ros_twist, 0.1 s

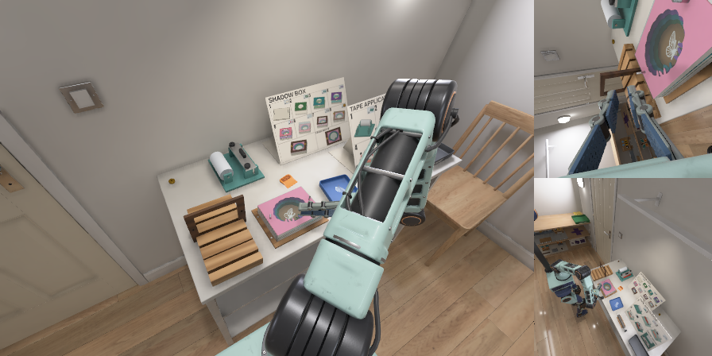R 340 -235 149, 65 69 -32, -8 -35 -93, 19. Base. Head -29 46. Camera -9 96 767, 61 -33 -72, -48 -88 0

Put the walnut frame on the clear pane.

twist: {linear: {x: 0.079, y: 0.169, z: 0.069}, angular: {x: -0.76, y: 0.10, z: 1.13}}
gripper: {position: 0.022}
cmd_vel: {linear: {x: 0.000, y: 0.000}, angular: {z: 0.00}}
head: {pan: 0.00, tilt: 0.00}
